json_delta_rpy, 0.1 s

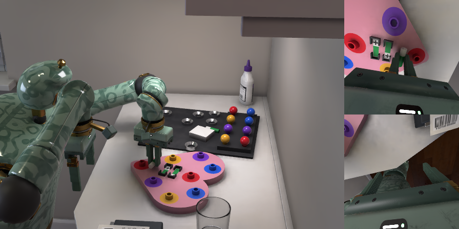R 369 -184 160, 0 0 -100, 0 -100 0, 110. L 510 65 48, 0 2 -100, -95 31 1, 13. Base. Camera 713 -1133 808, -11 89 -44, 99 12 -1

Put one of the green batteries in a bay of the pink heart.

{"left": {"position": {"x": 14.1, "y": -5.7, "z": 10.6}, "rotation": {"roll": 0.0, "pitch": 0.1, "yaw": 0.5}, "grip": 0.00}}
